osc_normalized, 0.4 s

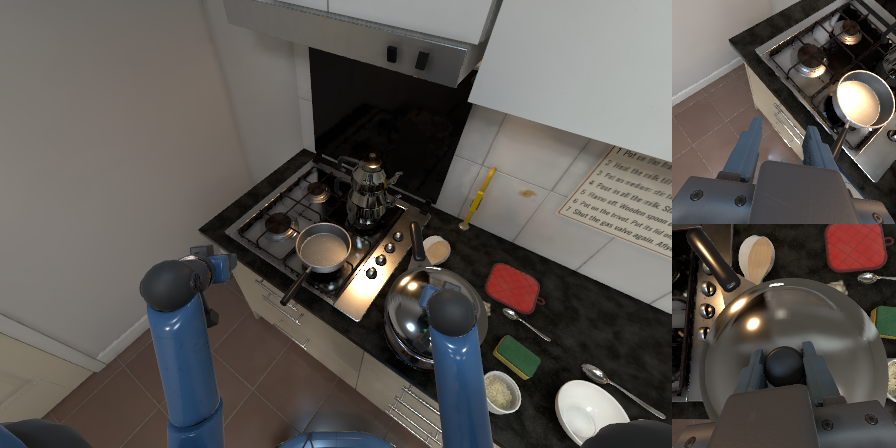R 425 -249 255, 50 -27 -82, -47 -88 0, 41. L 470 259 348, 66 6 -74, 10 -100 0, 46. Base. Head 0 50. Camera 108 0 911, 64 0 -77, 0 -100 0

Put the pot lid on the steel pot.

[0.013, -0.003, -0.115, 0.002, -0.012, 0.013, 0.34, 0.000, 0.000, 0.000, 0.000, 0.000, 0.000, 0.02, 0.000, 0.000, 0.000, 0.000, 0.000]
